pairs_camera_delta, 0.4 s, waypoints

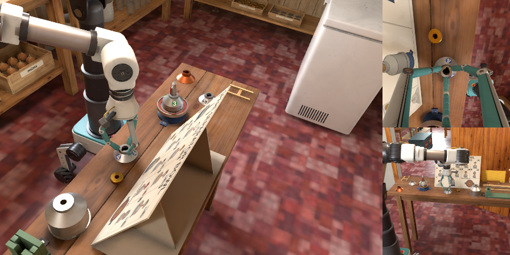R -196 59 887, -11 70 70, -61 -61 51, 28, tips 0 -21 199, 18 11 199, -16 10 199. Base. Camera 715, 11 -71 -70

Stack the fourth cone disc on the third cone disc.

position x=+21 y=-75 z=-54 rotation rx=-1.8 ry=+11.9 rz=+11.7 grip=-15 thumb thumb_x=+0 thumb_y=+9 thumb_z=-2 index index_x=-12 index_y=-7 index_z=-4 middle middle_x=+12 middle_y=-6 middle_z=-3 | base forward=+0 left=+0 turn_left=+0.0
